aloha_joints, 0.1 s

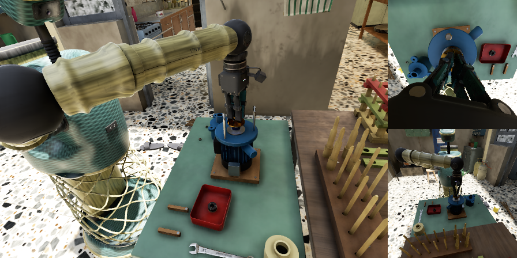R joints 117 19 77 93 -64 -86 -99, 715 80 233, 0 0 -100, -20 -98 0, 8. Torso joints 447. Camera 891 -493 597, -42 71 -57, 89 43 -13
[2.051, 0.336, 1.351, 1.621, -1.120, -1.505, -1.724, 0.07, 0.447]

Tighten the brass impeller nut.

[2.100, 0.323, 1.288, 1.622, -1.072, -1.459, -1.275, 0.00, 0.446]
